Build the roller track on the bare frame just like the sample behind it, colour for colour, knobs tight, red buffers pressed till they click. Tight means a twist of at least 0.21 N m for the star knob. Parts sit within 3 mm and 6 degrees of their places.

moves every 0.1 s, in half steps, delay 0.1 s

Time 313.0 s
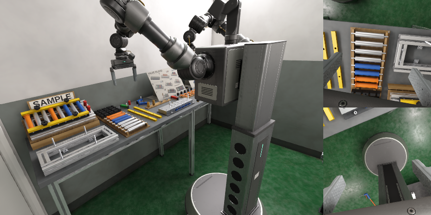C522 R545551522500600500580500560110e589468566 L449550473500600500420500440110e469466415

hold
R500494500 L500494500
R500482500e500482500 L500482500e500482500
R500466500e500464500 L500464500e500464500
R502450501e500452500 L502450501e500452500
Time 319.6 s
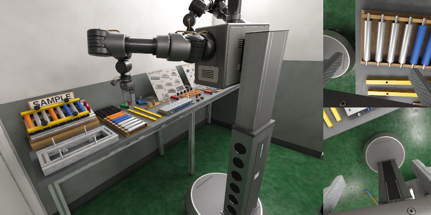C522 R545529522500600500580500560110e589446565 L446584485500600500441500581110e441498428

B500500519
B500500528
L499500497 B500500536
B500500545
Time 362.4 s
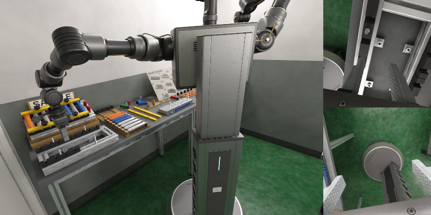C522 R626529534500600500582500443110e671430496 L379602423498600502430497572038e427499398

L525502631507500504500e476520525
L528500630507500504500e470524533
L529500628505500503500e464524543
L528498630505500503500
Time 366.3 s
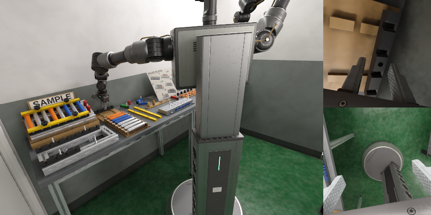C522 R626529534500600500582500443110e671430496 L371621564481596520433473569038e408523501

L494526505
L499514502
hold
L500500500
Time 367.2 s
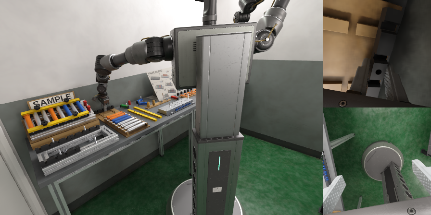C522 R626529534500600500582500443110e671430496 L370626565481596519433473569020e411527505

hold
L500502500500500500495
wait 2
L499500502
hold
L503488499
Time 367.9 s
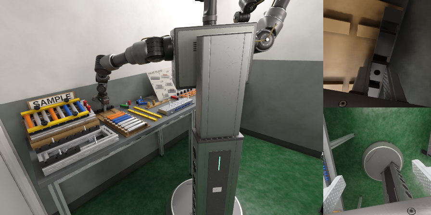C522 R626529534500600500582500443110e671430496 L370626565481596519433473569020e411527505

L506470495
L517438482
L531408468
L550394454498500499500
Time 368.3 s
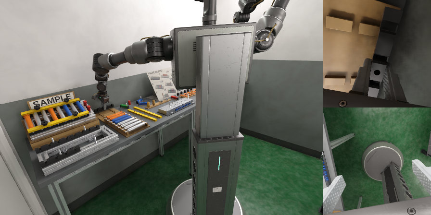C522 R625529534500600500582500443110e671430496 L372620564481596520433472569020e408523501

L568400440498500496500
L582426425495500494500
L593458413493500493500
L589484401493500493500
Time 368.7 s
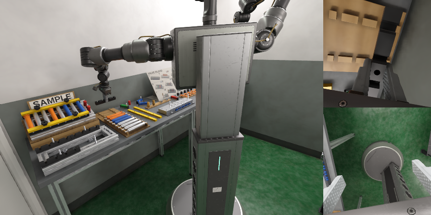C522 R626529534500600500582500443110e671430496 L384601552482597519433474569020e401513483

L578496386493500493500
L559500371493500493500
L542502364491500492500e503492393
Re501502496 L528502359491500492500e508496382
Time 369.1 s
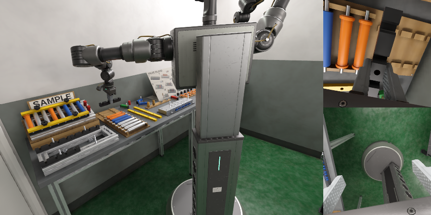C522 R626529534500600500582500443110e671430496 L399599531485598515432479570020e399511465

L519502358491500492500e517498376
L511500360493500493500e524494372
L505502358493500493500e534490371
L501502360493500493500e544488375
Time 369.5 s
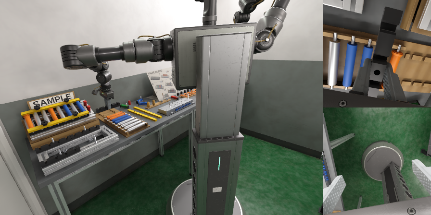C522 R625529534500600500582500443110e671430496 L404599503490599510431486571020e402510440

L501500360493500493500e551484382
L498500361495500494500e560488386
L497498362493500496500e565484394
L499500369493500496500e566486407
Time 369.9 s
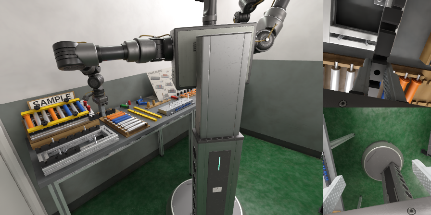C522 R625529534500600500582500443110e671430496 L404600475495600506431493572020e412507416

L499498381493500496500
L498500400496500495500
L497500418495498497500
L500502440
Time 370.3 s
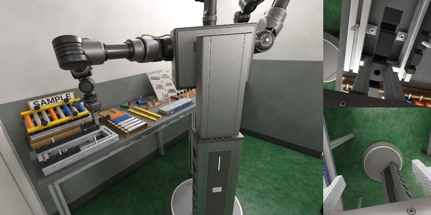C522 R626529534500600500582500443110e671430496 L403599451498600502431497572020e425504399

L499506456497500498500
L500512476e513510485
L501516488
L499514497
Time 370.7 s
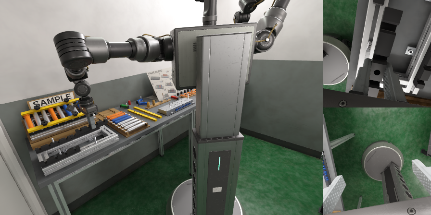C522 R626529534500600500582500443110e671430496 L403601441500600500430500572020e430503395

L499508502
hold
hold
hold
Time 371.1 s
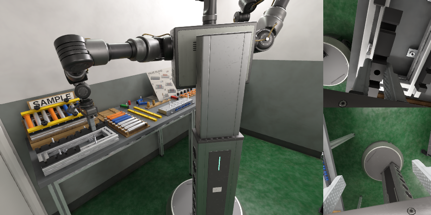C522 R625529534500600500582500443110e671430497 L403603441500600500430500572020e430505394

L502502494
L505504489
L505508486
L506508487
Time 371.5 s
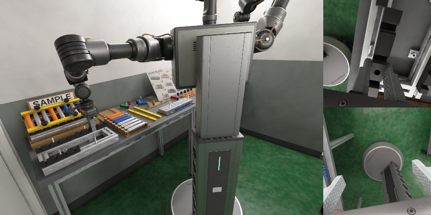C522 R625529534500600500582500443110e671430496 L404603439500600500430500572020e430505394

L506510487
L506512487
L503514488
L503514492
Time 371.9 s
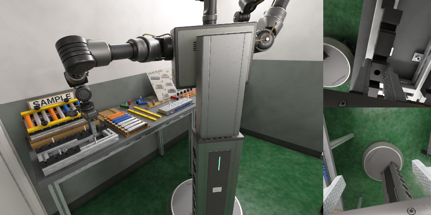C522 R626529534500600500582500443110e671430496 L405606437500600500430500572020e432506392

L502518497
L500522500
L502530501
L500536500
